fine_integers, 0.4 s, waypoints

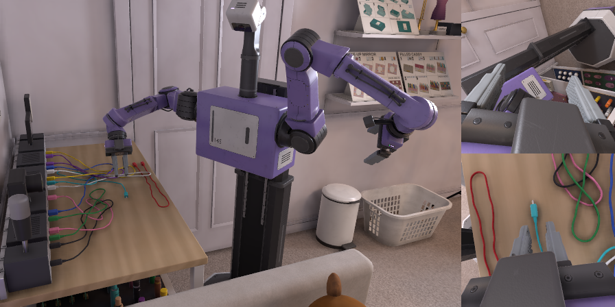R 324 -353 72, 34 51 -79, 83 -55 -1, 25. L 34 438 304, -48 -57 -67, 69 24 -69, 94. Base. Camera 1177 722 675, -77 -53 -36, -59 81 5
32362,-35282,7173,-23899,-12774,-8141,2465,3423,43767,30435,-14193,-23705,12027,9400,0,0,0

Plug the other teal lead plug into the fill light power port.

33400,-32275,4352,-24152,-12435,-8365,2465,3443,43785,30431,-14194,-23704,12030,9400,15,0,4
